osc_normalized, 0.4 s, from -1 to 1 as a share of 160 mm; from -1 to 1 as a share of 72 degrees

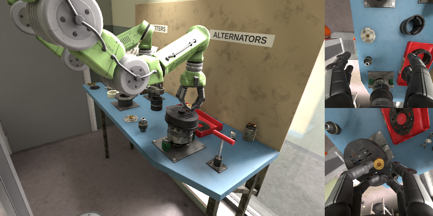R 552 -115 188, 0 0 -100, 87 -49 0, 20, tips 18 -17 147, 18 18 147, -18 6 143, -18 -6 143. L 507 161 195, 0 0 -100, 100 0 0, 126, tips 19 74 147, 18 -73 147, -18 -73 147, -18 74 147. Base. Camera 64 -592 500, 54 73 -43, 82 -58 4

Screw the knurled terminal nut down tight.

[0.000, 0.000, 0.000, 0.000, 0.000, 0.000, 0.51, -0.001, -0.131, 0.036, 0.006, 0.163, 0.047, 0.000, 0.096, 0.023, 0.000, -0.102, 0.031, 0.000, 0.000, 0.000, 0.000, 0.000, 0.000, -1.00, 0.000, 0.000, 0.000, 0.000, 0.000, 0.000, 0.000, 0.000, 0.000, 0.000, 0.000, 0.000, 0.000, 0.000, 0.000]
